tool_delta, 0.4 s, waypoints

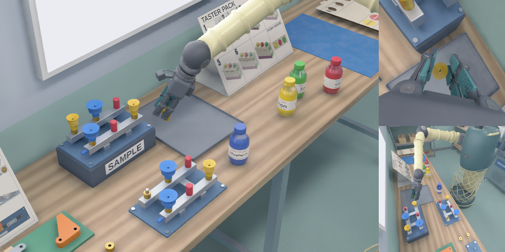R -82 1098 1503, -47 88 3, 6 0 100, 30. Camera 1996, 0 61 79, 100 0 0

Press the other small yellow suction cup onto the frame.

R503487493501500499499
